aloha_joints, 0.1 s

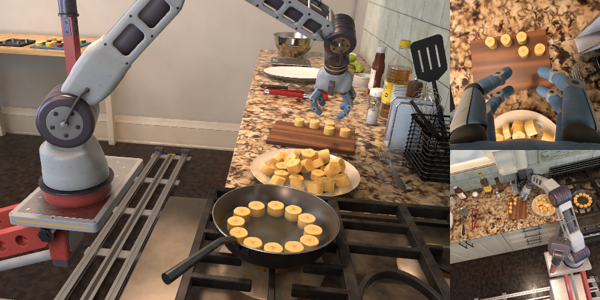R joints -17 36 81 33 53 14, 918 305 1042, 9 49 -87, 96 -26 -4, 40, tips 18 -28 147, 18 28 147, -18 28 147, -18 -29 147. Torso joints 397. Base. Camera 742 -868 1398, -10 91 -40, 99 12 3
[-0.292, 0.630, 1.414, 0.582, 0.929, 0.252, 0.32, 0.018, -0.028, 0.147, 0.018, 0.028, 0.147, -0.018, 0.028, 0.147, -0.018, -0.029, 0.147, 0.397, 0.000, 0.000, 0.000]

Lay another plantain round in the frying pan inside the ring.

[-0.382, 0.657, 1.403, 0.529, 0.776, 0.485, 0.32, 0.018, -0.028, 0.147, 0.018, 0.028, 0.147, -0.018, 0.028, 0.147, -0.018, -0.028, 0.147, 0.397, 0.000, 0.000, 0.000]
